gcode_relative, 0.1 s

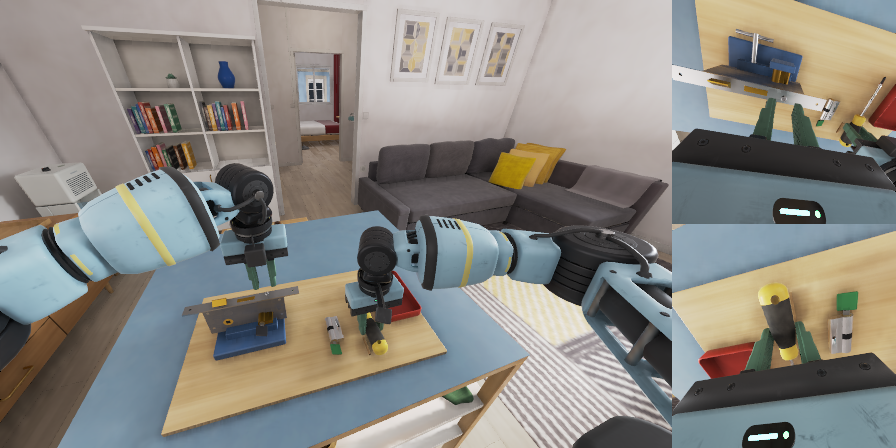R 481 -201 46, -5 -1 -100, 5 100 -1, 32. L 572 12 164, 1 1 -100, -5 -100 -1, 24. Base. Camera 196 -27 506, 82 -26 -51, -30 -95 0

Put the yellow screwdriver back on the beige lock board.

T1 G91 G1 X0.0 Y0.0 Z-3.0 A0.0 B0.0 C0.0 S0.3
T2 G91 G1 X0.0 Y0.1 Z-5.0 A-0.5 B0.1 C-0.5 S23.9
